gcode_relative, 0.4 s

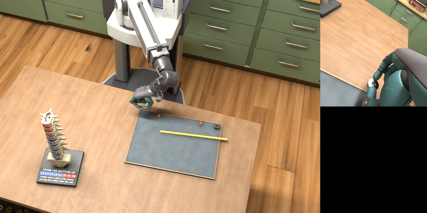R 501 186 75, 18 0 -98, 2 -100 0, 1, tips 18 32 104, 19 62 105, 7 34 78, -8 30 71, -17 31 63. Base. Camera 1570 564 1615, -58 -15 -80, -29 96 3

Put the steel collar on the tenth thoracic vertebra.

G91 G1 X45.4 Y-31.8 Z77.0 A0.2 B0.2 C1.3 S0.0
M100 (index) -0.1 -1.6 -1.3
M100 (middle) 0.1 0.1 -1.8
M100 (ring) 0.2 0.0 -1.1
M100 (little) 0.6 0.5 -1.8
